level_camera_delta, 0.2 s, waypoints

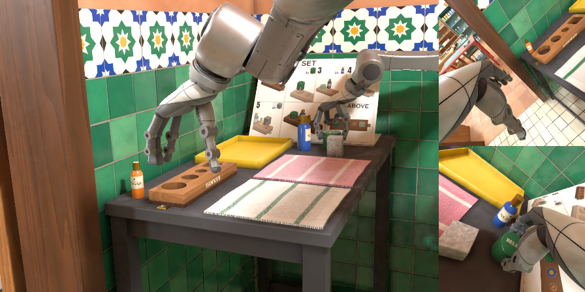R 334 321 1521, 0 100 0, -86 0 52, 52, tips 13 15 134, 26 83 136, 7 84 136, -11 43 71. L -59 208 828, 0 100 0, 79 0 -61, 104, tips 9 10 133, 25 -112 135, 6 -113 135, -11 -113 131. Base. Camera 1186, -1 22 98, 100 4 0

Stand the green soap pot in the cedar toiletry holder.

R500500500500500500482t502523496i499489498m500489497r500500497 L500500500 B500500500
